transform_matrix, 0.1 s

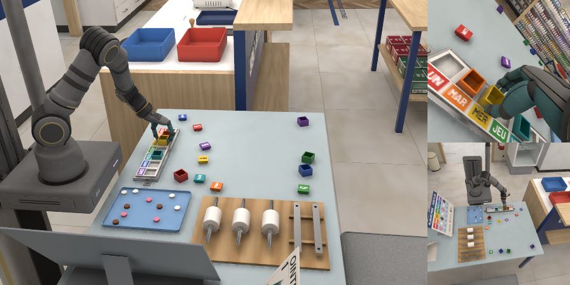R 281 323 879, 0 0 -100, 100 -2 0, 29, tips 13 18 104, 18 60 105, 3 60 105. Base. Camera 704 -1016 1682, -15 84 -51, 99 15 -5
matrix: 0.021 1.000 -0.002 0.281 1.000 -0.021 0.000 0.323 0.000 -0.002 -1.000 0.879; gripper: 0.029; thumb: 0.013 0.018 0.104; index: 0.018 0.060 0.105; middle: 0.003 0.060 0.105
base: 0.000 0.000 0.000

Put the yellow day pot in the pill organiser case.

matrix: 0.021 1.000 -0.002 0.282 1.000 -0.021 0.000 0.323 0.000 -0.002 -1.000 0.873; gripper: 0.015; thumb: 0.014 0.034 0.100; index: 0.017 0.048 0.102; middle: 0.003 0.055 0.104
